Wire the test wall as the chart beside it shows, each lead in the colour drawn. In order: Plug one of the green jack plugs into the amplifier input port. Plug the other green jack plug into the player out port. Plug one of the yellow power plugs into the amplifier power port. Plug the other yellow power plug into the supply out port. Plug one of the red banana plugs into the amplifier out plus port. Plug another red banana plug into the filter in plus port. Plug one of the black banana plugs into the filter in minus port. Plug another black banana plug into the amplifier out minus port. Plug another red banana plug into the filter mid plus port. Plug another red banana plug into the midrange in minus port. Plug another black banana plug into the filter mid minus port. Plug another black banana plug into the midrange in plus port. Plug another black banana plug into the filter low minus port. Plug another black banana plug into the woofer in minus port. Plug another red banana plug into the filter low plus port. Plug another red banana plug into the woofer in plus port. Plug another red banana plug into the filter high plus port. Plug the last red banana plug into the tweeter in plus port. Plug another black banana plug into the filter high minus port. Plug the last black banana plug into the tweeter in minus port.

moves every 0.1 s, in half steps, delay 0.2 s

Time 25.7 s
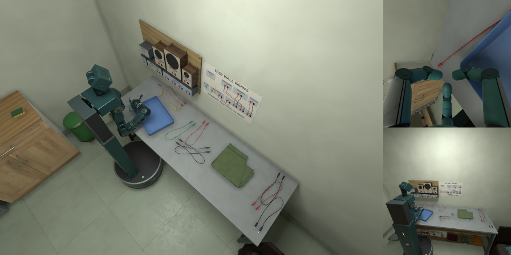C559 R364878535440562550533577445022t500481637i517510637m483510637e351885471

R604486426498548512500
R602488422496546508500
R600488416494544508500
R598488414494542508500
R598490414492538506500
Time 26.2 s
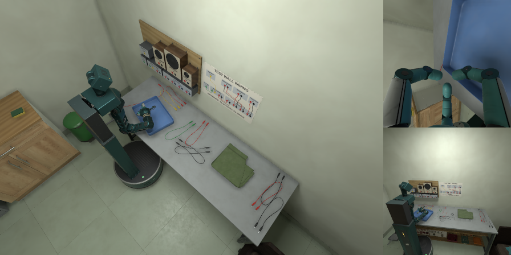C559 R392873518462556574495578438022t500481637i517510637m483510637e356885477

R598490414490536506500
R598490416488532506500
R602492418486528506500
R608494424484524506500
R614496434480522508500
